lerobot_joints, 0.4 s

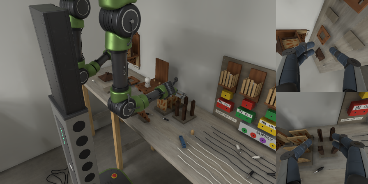R joints -8 -9 96 52 -43 53, 580 -116 1004, 81 0 -59, -1 -100 -1, 54, tips 0 -36 145, 12 34 147, -12 35 146. L joints 19 -15 122 -2 -98 15, 443 366 1059, 62 43 -65, -54 -37 -76, 40, tips 0 29 146, 12 -28 146, -12 -28 147. Torso joints 824. Base. Camera -337 -933 1711, 50 71 -50, 81 -59 -3
{"right_j1.pos": -8.2, "right_j2.pos": -8.7, "right_j3.pos": 96.2, "right_j4.pos": 52.5, "right_j5.pos": -43.1, "right_j6.pos": 52.8, "right_grip.pos": 42, "right_thumb_x.pos": 0.0, "right_thumb_y.pos": -36.0, "right_thumb_z.pos": 145.4, "right_index_x.pos": 11.5, "right_index_y.pos": 34.3, "right_index_z.pos": 146.7, "right_middle_x.pos": -11.5, "right_middle_y.pos": 35.0, "right_middle_z.pos": 146.3, "left_j1.pos": 18.9, "left_j2.pos": -15.5, "left_j3.pos": 122.0, "left_j4.pos": -1.9, "left_j5.pos": -97.9, "left_j6.pos": 15.2, "left_grip.pos": 31, "left_thumb_x.pos": 0.0, "left_thumb_y.pos": 28.9, "left_thumb_z.pos": 145.6, "left_index_x.pos": 11.5, "left_index_y.pos": -27.9, "left_index_z.pos": 146.3, "left_middle_x.pos": -11.5, "left_middle_y.pos": -27.8, "left_middle_z.pos": 146.5, "t1.pos": 823.9, "forward.pos": 0.0, "left.pos": 0.0, "turn_left.pos": 0.0}

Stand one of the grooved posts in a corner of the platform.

{"right_j1.pos": -7.6, "right_j2.pos": -8.8, "right_j3.pos": 96.2, "right_j4.pos": 53.1, "right_j5.pos": -43.5, "right_j6.pos": 52.1, "right_grip.pos": 42, "right_thumb_x.pos": 0.0, "right_thumb_y.pos": -36.5, "right_thumb_z.pos": 145.4, "right_index_x.pos": 11.5, "right_index_y.pos": 33.9, "right_index_z.pos": 146.6, "right_middle_x.pos": -11.5, "right_middle_y.pos": 34.5, "right_middle_z.pos": 147.1, "left_j1.pos": 18.2, "left_j2.pos": -15.7, "left_j3.pos": 122.4, "left_j4.pos": -2.1, "left_j5.pos": -98.0, "left_j6.pos": 15.9, "left_grip.pos": 32, "left_thumb_x.pos": 0.0, "left_thumb_y.pos": 28.9, "left_thumb_z.pos": 145.9, "left_index_x.pos": 11.5, "left_index_y.pos": -27.6, "left_index_z.pos": 146.1, "left_middle_x.pos": -11.5, "left_middle_y.pos": -27.2, "left_middle_z.pos": 146.3, "t1.pos": 823.9, "forward.pos": 0.1, "left.pos": 2.8, "turn_left.pos": 0.0}
